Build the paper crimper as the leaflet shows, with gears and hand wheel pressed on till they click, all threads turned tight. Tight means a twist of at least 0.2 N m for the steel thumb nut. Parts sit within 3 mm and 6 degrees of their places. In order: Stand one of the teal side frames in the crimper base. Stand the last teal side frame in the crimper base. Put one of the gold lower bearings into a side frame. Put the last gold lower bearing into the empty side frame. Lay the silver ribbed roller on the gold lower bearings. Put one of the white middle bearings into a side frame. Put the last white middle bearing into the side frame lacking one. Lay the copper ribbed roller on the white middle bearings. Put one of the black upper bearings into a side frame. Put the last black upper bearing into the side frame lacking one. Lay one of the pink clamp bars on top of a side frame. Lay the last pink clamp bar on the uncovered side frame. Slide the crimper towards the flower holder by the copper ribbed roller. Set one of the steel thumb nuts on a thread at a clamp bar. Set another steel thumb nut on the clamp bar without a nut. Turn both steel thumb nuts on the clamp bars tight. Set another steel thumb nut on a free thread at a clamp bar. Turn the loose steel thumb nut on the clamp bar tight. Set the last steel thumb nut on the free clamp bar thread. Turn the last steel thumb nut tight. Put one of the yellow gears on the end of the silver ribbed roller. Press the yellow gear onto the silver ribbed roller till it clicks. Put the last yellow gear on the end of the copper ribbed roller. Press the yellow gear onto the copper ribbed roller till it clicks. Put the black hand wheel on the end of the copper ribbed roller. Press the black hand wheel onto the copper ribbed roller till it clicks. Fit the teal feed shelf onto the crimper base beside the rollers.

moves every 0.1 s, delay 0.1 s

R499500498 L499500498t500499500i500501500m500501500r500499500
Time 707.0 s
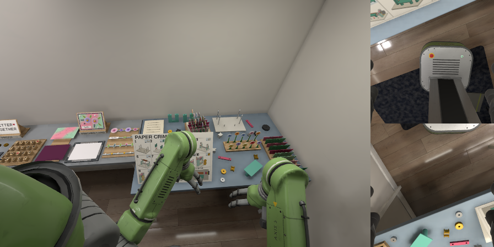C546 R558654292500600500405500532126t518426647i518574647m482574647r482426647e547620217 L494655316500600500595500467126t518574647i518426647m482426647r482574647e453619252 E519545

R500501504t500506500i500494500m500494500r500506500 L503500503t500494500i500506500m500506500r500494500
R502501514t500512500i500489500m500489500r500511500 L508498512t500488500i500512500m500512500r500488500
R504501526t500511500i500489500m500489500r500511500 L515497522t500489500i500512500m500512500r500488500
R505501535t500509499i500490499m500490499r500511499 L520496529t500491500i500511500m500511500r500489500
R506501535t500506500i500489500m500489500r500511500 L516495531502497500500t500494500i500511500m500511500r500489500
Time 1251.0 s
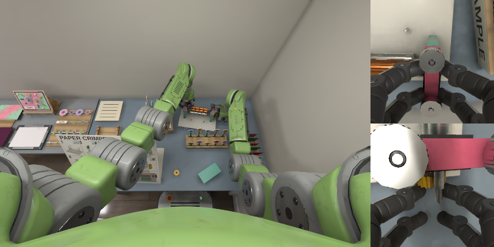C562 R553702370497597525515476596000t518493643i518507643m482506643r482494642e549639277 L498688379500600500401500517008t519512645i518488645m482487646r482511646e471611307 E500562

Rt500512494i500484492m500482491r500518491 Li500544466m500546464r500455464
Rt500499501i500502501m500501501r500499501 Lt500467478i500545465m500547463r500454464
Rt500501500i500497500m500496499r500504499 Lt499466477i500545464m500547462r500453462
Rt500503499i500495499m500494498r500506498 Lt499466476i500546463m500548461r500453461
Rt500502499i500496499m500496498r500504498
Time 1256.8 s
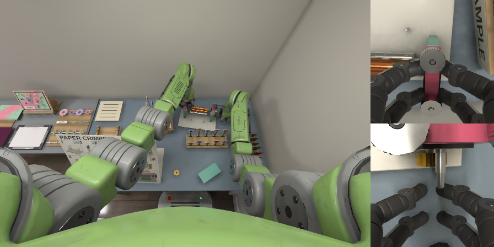C562 R556702370497597525515476596009t518488647i518512647m482512646r482488646e550639277 L498688379500600500401500516009t519512645i518487645m482487645r482512646e472611307 E500562

hold
hold
hold
hold
hold
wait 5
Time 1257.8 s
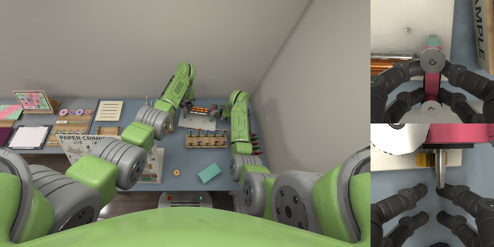C562 R556702370497597525515476596009t518488647i518512647m482512646r482488646e550639277 L498688379500600500401500516009t519512645i518487645m482487645r482512646e472611307 E500562

hold
hold
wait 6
R497499500
R494499501
R493499501
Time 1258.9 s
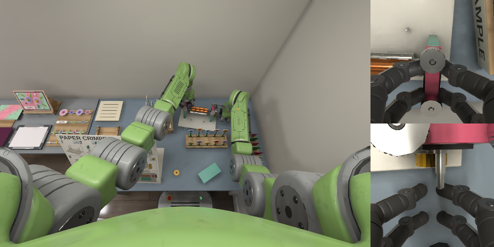C562 R556702370497597525515476596009t518488647i518512647m482512646r482488646e550639277 L498688379500600500401500516009t519512645i518487645m482487645r482512646e472611307 E500562

R493499500 Lt499465476i500546464m500548459r500452462
R493499500
R493499500
R493499500
R493500500
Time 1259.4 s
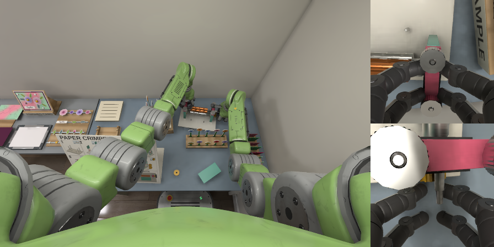C562 R552701370497597525515476596009t518488647i518512647m482512646r482488646e549639277 L498688379500600500401500516009t519512645i518487645m482487645r482512646e472611307 E500562

R494500500 L501499499
R495499500 L502499498
R495499500 L504499498
R494499500 L505499498
R492499500t501500500 L506499498
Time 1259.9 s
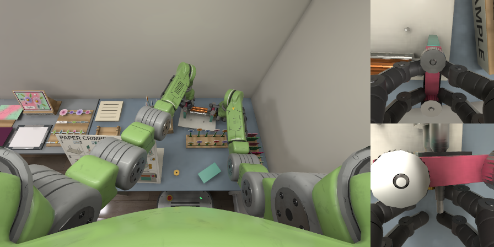C562 R551702371497597525515476596008t518488647i518512647m482512646r482488646e549639278 L498688379499600501401499515009t519512645i518488645m482487645r482512646e472611307 E500562

R491499500 L507499497
R490499501 L508499497i500545466m500547460
R489499501 L509499497i500546463m500547462r500451460
hold
Rt502499500
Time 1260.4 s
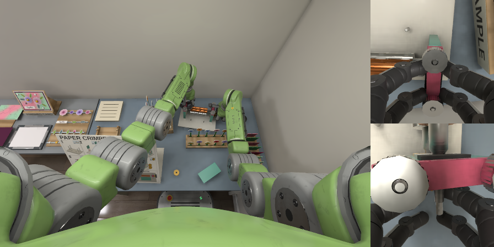C562 R550702371498597525516476596008t517488646i518512647m482512646r482488646e548639278 L498688380498600501401498515009t519514646i518490645m482489645r482514646e472611308 E500562

hold
Rt503499500i500501500
Rt503499501
hold
hold
Rt503499500
